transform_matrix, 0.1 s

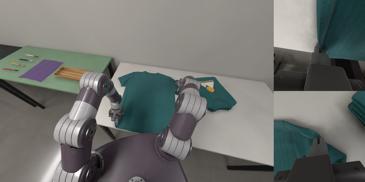R 556 -576 829, 54 -36 -76, -56 -83 0, 3. L 312 70 821, -34 17 -93, -44 -90 0, 3. Base. Camera 16 -20 1562, 60 -14 -79, -23 -97 0
right matrix: 0.629 -0.557 0.542 0.556 -0.425 -0.830 -0.360 -0.576 0.651 -0.004 -0.759 0.829; gripper: 0.003
left matrix: 0.829 -0.443 -0.341 0.312 -0.410 -0.897 0.167 0.070 -0.379 0.001 -0.925 0.821; gripper: 0.003
base: 0.000 0.000 0.000

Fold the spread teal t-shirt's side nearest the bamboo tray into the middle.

right matrix: 0.630 -0.558 0.541 0.550 -0.427 -0.830 -0.359 -0.567 0.649 -0.005 -0.761 0.828; gripper: 0.006
left matrix: 0.829 -0.443 -0.341 0.307 -0.410 -0.896 0.169 0.079 -0.380 0.000 -0.925 0.822; gripper: 0.002
